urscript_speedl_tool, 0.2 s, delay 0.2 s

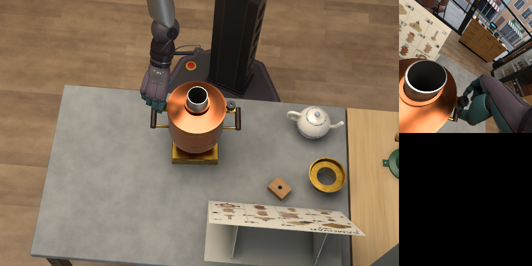R -63 1510 815, -1 100 1, -22 0 -98, 17, tips 15 24 124, 15 69 126, 6 44 74, -10 40 66, -21 39 60. Base. Camera 2571, 3 90 43, 100 -3 0

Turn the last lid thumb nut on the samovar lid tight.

speedl(in_tool([0.000, 0.000, 0.000, 0.00, 0.01, 0.36]), a=5)
rq_move(233)
set_thumb([0.000, 0.004, 0.000])
set_index([0.000, -0.012, -0.004])
set_middle([0.000, 0.000, 0.000])
set_ring([0.000, 0.000, 0.000])
set_little([0.000, 0.000, 0.000])
set_base([0.000, 0.000, 0.00])
